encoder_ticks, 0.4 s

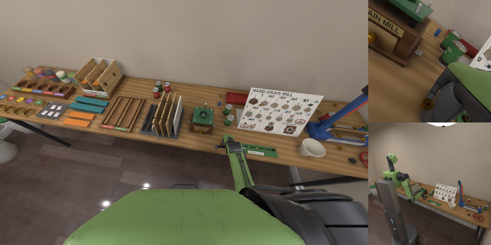R joints -8 13 91 -48 22, 439 -265 15, 0 0 -100, 96 -28 0, 11, tips 15 28 124, 15 65 126, 6 43 74, -10 40 66. Torso joints 922. Base. Head 0 58. Camera 119 0 803, 53 0 -85, 0 -100 0
1962,2195,3080,1504,2297,11,15,28,124,15,65,126,6,43,74,-10,40,66,922,0,0,2048,2048,2707

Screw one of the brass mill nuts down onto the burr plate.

1962,2195,3079,1504,2296,0,17,37,122,17,55,123,6,43,71,-10,40,63,922,0,0,2048,2048,2707
